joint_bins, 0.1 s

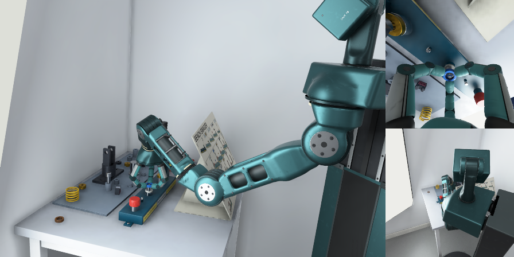R joints 53 48 79 -36 -102 -135, 351 -473 56, -1 -1 -100, 41 91 -1, 21, tips 0 -19 135, 16 9 135, -16 9 135. Torso joints 520. Base. Camera 722 580 563, -43 -87 -25, -90 42 8

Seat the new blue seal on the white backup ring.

128 128 128 129 129 128 10 128 128 128 128 128 128 128 128 128 128 128 128 128
